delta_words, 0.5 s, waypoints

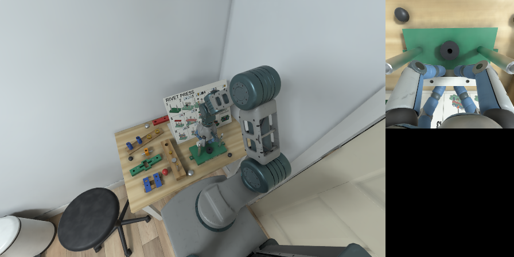R 76 723 479, 1 100 1, -95 0 32, 31, tips 0 -25 156, 25 0 156, 0 25 156, -25 0 156. Base. Head -28 52. Camera 793, 0 79 62, 100 0 0

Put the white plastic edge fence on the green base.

R down 21 close 25t500508497i486501494m500485494r514501494 E501500
